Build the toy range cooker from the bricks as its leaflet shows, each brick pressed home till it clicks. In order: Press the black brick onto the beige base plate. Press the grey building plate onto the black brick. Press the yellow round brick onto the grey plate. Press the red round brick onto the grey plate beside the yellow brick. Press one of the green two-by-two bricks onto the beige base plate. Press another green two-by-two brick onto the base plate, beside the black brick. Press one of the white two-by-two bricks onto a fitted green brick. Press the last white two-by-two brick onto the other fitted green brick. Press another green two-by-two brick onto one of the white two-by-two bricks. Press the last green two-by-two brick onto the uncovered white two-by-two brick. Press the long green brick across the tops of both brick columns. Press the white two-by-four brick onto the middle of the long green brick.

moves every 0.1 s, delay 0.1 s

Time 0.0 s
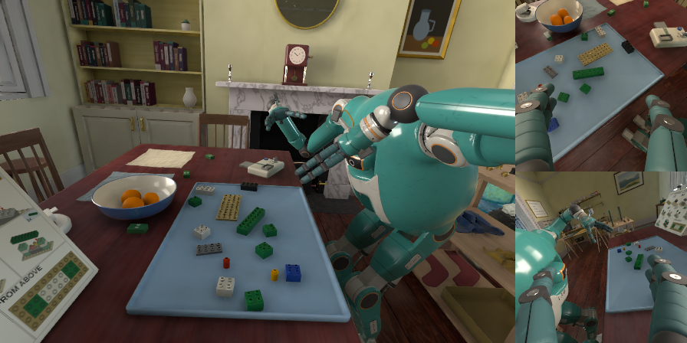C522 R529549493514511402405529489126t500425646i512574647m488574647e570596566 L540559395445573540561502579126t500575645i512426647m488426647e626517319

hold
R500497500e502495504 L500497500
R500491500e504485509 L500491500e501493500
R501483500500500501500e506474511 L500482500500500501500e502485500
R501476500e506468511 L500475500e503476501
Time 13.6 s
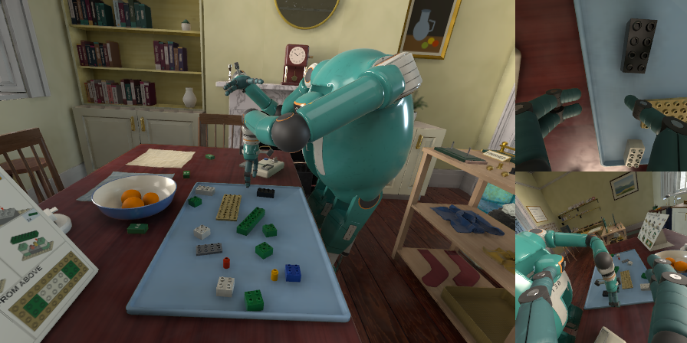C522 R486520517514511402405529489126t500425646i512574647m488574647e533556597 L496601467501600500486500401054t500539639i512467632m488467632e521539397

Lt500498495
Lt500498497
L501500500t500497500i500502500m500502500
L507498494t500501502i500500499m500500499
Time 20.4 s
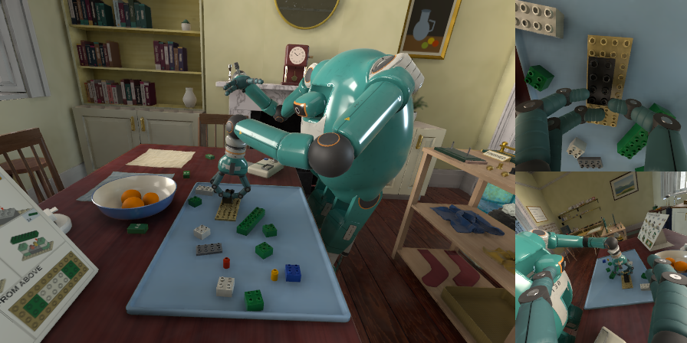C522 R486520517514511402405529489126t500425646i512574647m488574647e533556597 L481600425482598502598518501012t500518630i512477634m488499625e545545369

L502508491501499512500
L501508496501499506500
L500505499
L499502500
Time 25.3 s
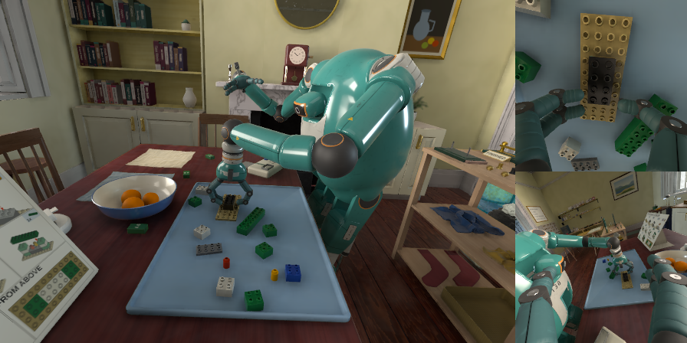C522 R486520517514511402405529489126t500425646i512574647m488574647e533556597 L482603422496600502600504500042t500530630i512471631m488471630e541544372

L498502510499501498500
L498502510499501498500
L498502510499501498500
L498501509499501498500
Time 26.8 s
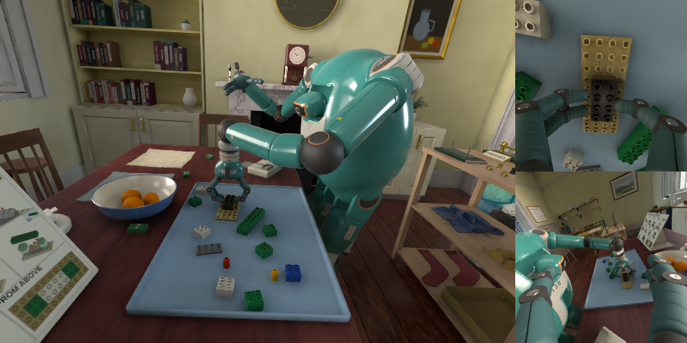C522 R486520517514511402405529489126t500425646i512574647m488574647e533556597 L481605428500600500600500498032t500525629i512476630m488476630e536545378

Lt500498500i500505500
Lt500497500i500505500m500505500
Lt500502500i500501500m500505500
L500500500t500498499i500502499m500502499
hold
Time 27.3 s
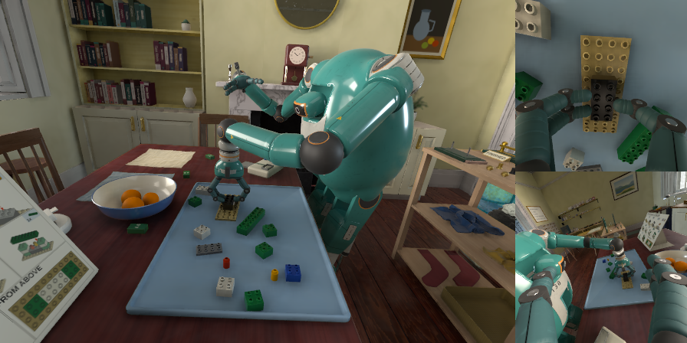C522 R486520517514511402405529489126t500425646i512574647m488574647e533556597 L481604428500600500600500498027t500525630i512480631m488481631e536545378

Lt500495498i500504499m500502499
hold
Lt500496499i500503499
hold
L500501500
L499506500499500499500
L499511500498500498500
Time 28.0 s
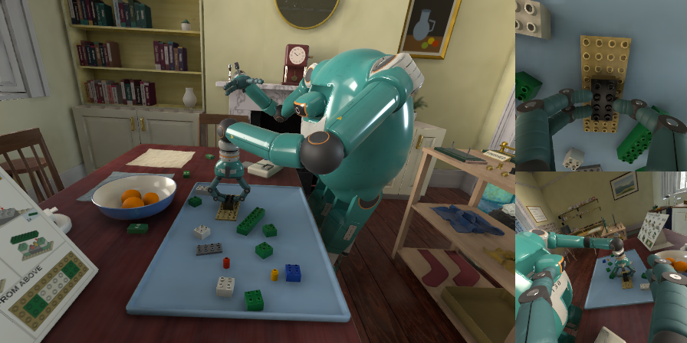C522 R486520517514511402405529489126t500425646i512574647m488574647e533556597 L481605428500600500600500498025t500524629i512481630m488481630e536545378

L500515500
L500518500
L500516500
L501514500
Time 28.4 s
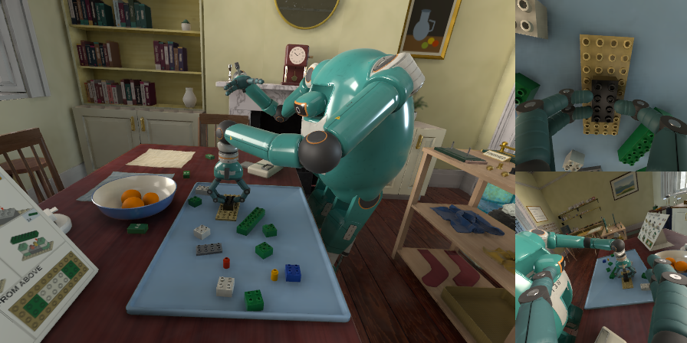C522 R486520517514511402405529489126t500425646i512574647m488574647e534556597 L481607428501600499600499498027t500525628i512481629m488481629e536545380

L500500499
L500488499
L499488500t500494499i500505499m500505499
hold
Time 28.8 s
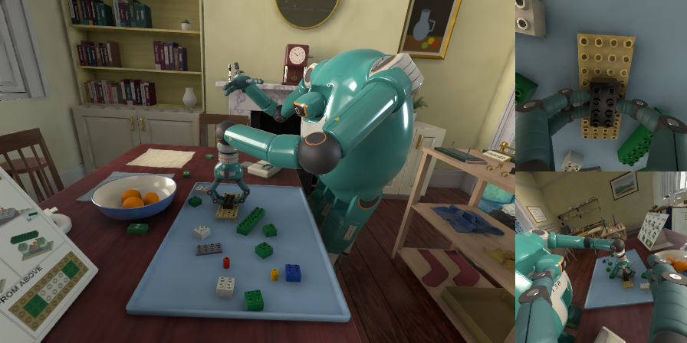C522 R486520517514511402405529489126t500425646i512574647m488574647e533556597 L480605428501600498600499498027t500525630i512480631m488480631e535545379

Lt500493497i500506497m500506497
L501500500
hold
Lt500491496i500507497m500507497
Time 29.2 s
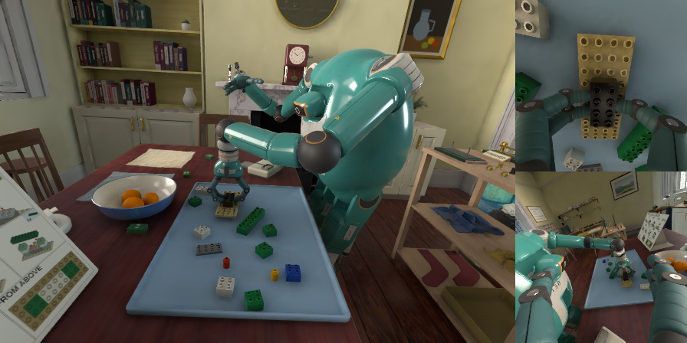C522 R486520517514511402405529489126t500425646i512574647m488574647e533556597 L481605428501600498600499498027t500525630i512481630m488481630e535545379

L500501500t500493497i500505498m500505498
L500507500t500498499i500502499m500502499
L500512500t500501500i500499500m500499500
L500509500t500502500i500498500m500498500
Lt500503500i500497500m500497500
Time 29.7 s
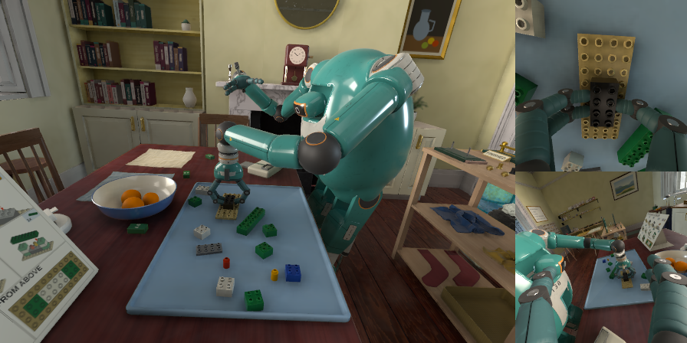C522 R486520517514511402405529489126t500425646i512574647m488574647e533556597 L481608428502600498600498498029t500526630i512480630m488480631e536546380

L500498500t500504500i500496500m500496500
L500495500t500510502i500489500m500489500
L499484498500499500500t500506501
L499475496500496500500e496487493
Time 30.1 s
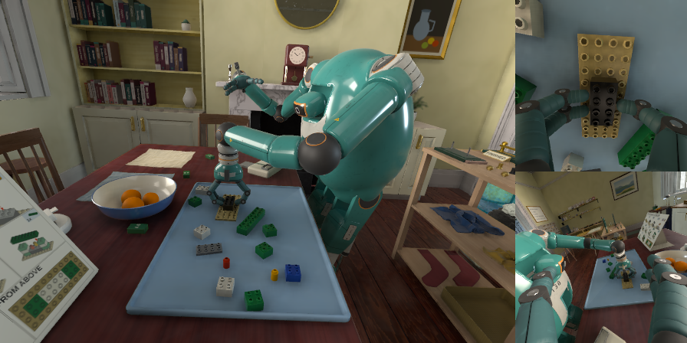C522 R486520517514511402405529489126t500425646i512574647m488574647e533556597 L481606428502600498600498498041t500532631i512473631m488473631e535545379

L499476492500490500500t500500499
L499483488500484499500
L498489484500481500500
L498494481500480500500
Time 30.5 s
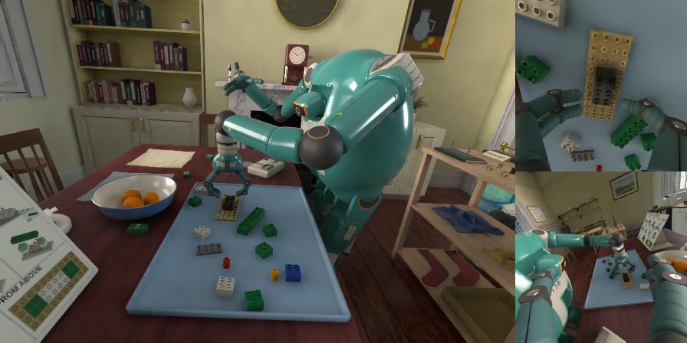C522 R486520517514511402405529489126t500425646i512574647m488574647e533556597 L480597424502600499599498515048t500534630i512468630m488468631e536541375

L498498480500480500500
L498501480500481500500
L498502480499481500500
L498502480499481500500
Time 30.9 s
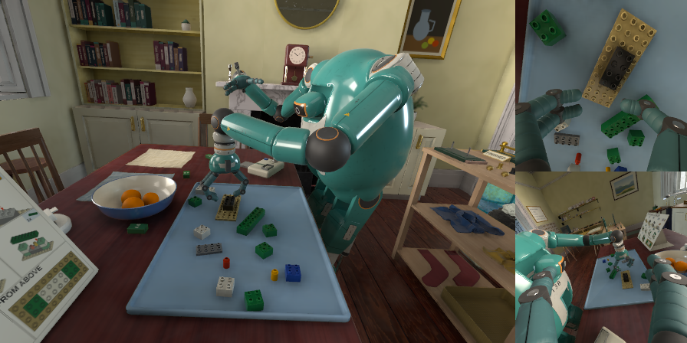C522 R486520517514511402405529489126t500425646i512574647m488574647e533556597 L479596415502600499590499543048t500534630i512468630m488468631e539542372

L498503480500481500500
L498503479500481500500
L497503480500481500500
L497503480500481500500
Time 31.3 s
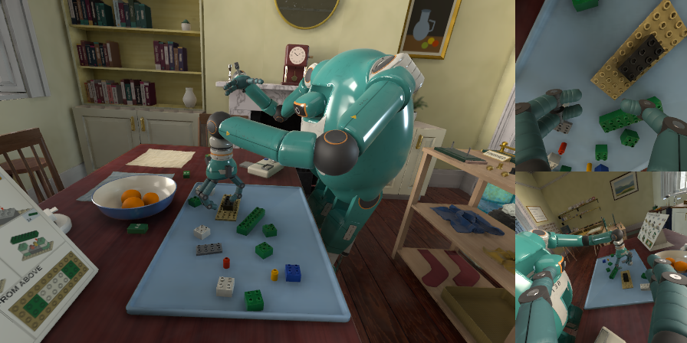C522 R486520517514511402405529489126t500425646i512574647m488574647e533556597 L478597406502600499574499567048t500534630i512468630m488468631e542542370

L498503480500481501500
L498503480499481501500
L498503480499480500500
L498503480500481500500
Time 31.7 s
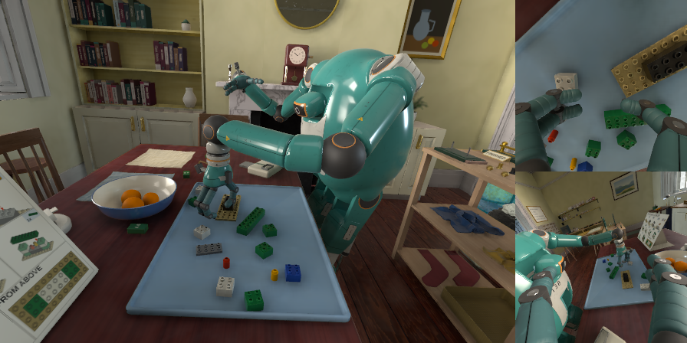C522 R486520517514511402405529489126t500425646i512574647m488574647e533556597 L477598398502600499552500585048t500534630i512468630m488468631e545543368

L498502480500481501500
L497503480500481501500e504498495
L497503480500481500500
L498503480500481500500
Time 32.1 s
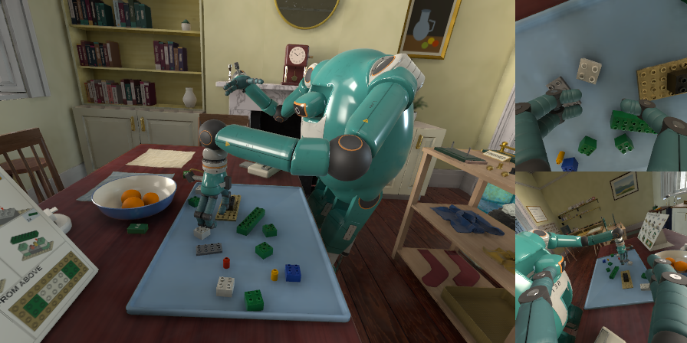C522 R486520517514511402405529489126t500425646i512574647m488574647e533556597 L476600389501600500525500597048t500534630i512468630m488468631e547543366

L498503481500481500500
L498503480499481500500
L498504481499481501500
L498506481500481501500
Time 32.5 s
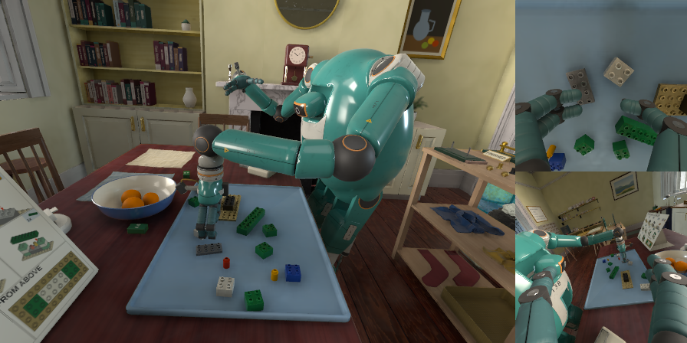C522 R486520517514511402405529489126t500425646i512574647m488574647e533556597 L475601381501600500497500600048t500534630i512468630m488468631e548543366

L498508485500484501500
L499510490500489500500
L499508495500495500500
L500505498
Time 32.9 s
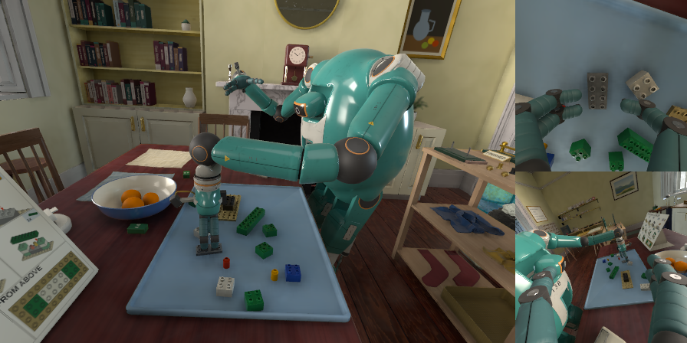C522 R486520517514511402405529489126t500425646i512574647m488574647e533556597 L475604375501600501476500597048t500534630i512468630m488468631e548544366

L500502500
L500502500
hold
L500500500
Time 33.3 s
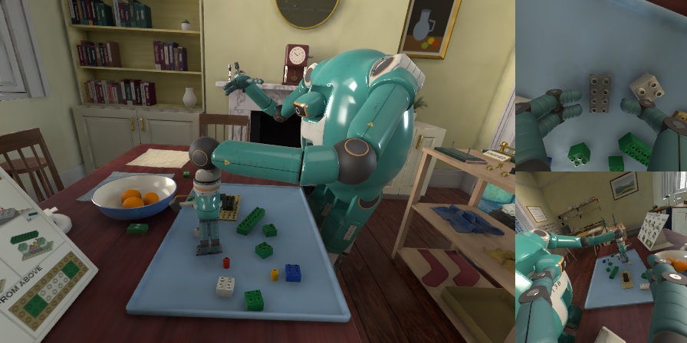C522 R486520517514511402405529489126t500425646i512574647m488574647e533556597 L475606375500600501476500597048t500534630i512468630m488468631e549545366

hold
hold
L501505498500499500500t500496500i500504500m500504500
L501510496499498500500t500495500i500505500m500505500
L501510497
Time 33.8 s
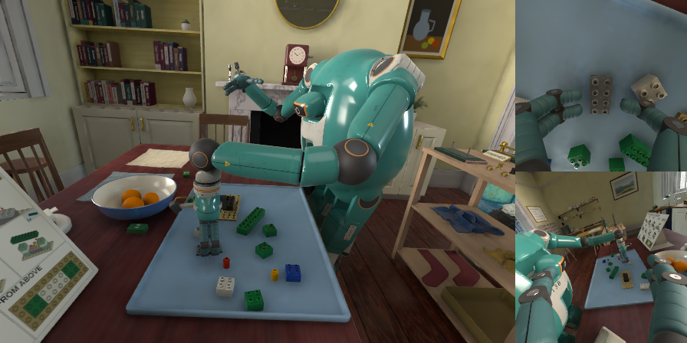C522 R486520517514511402405529489126t500425646i512574647m488574647e533556597 L475608374500600500475500597044t500531630i512470630m488470631e549545367

L500507499t500494500i500505500m500505500
L500504500t500495500i500505500m500505500
L500503500t500495500i500505500m500505500
Li500505500m500505500
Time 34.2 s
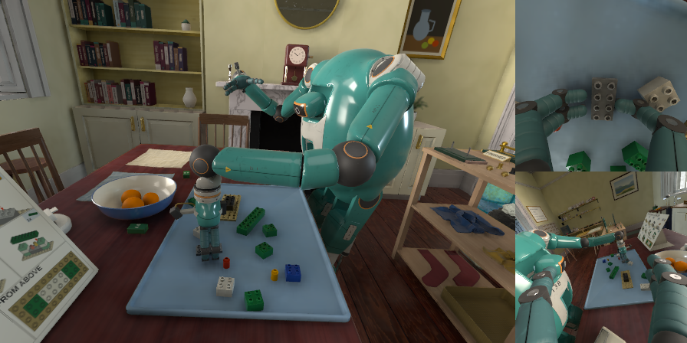C522 R486520517514511402405529489126t500425646i512574647m488574647e533556597 L475610373500600500475500597032t500525630i512476630m488476631e549546367

Li500505500m500505500
Lt500498499i500505500m500505500
Lt500497499i500505500m500505500
Lt500501500i500500501m500501500
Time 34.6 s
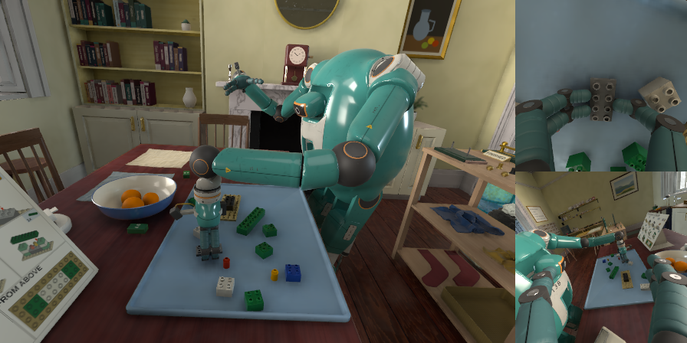C522 R486520517514511402405529489126t500425646i512574647m488574647e533556597 L475610373500600500475500597026t500523630i512481631m488480631e549546367

Lt500498499i500502499m500502499
Lt500498498
L500498501t500496499i500503499m500503499
L500489503500503500500t500496499m500503499
L500480505500506500500i500503499m500504499
L501480510500512500500t500495498i500504498
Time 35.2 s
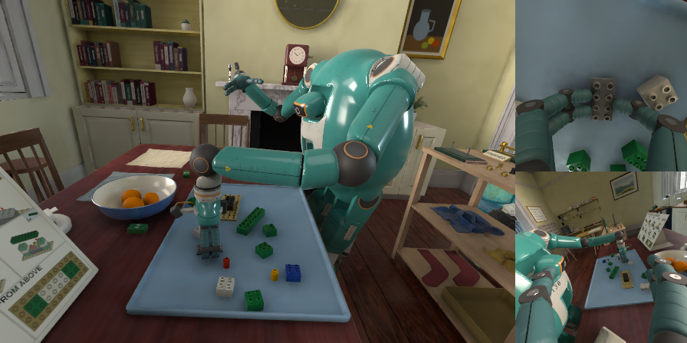C522 R486520517514511402405529489126t500425646i512574647m488574647e533556597 L475607374500600500477501597025t500523630i512481631m488481631e549545366

L502486514500517500500i500505498m500505498
L502491518501519500500t500494497
L502494519501519500500t500493497i500506498m500506498
L502496520500519500500e497496500
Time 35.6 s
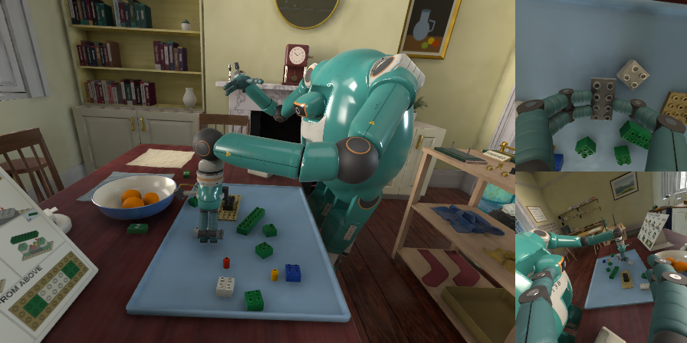C522 R486520517514511402405529489126t500425646i512574647m488574647e533556597 L476601381500600500502500600025t500523630i512481631m488481631e549544366

L502497520500519500500
L502498519500519500500t500491496i500507497m500507497
L502499520500519499500
L502498520500519499500t500490495i500508496m500508496
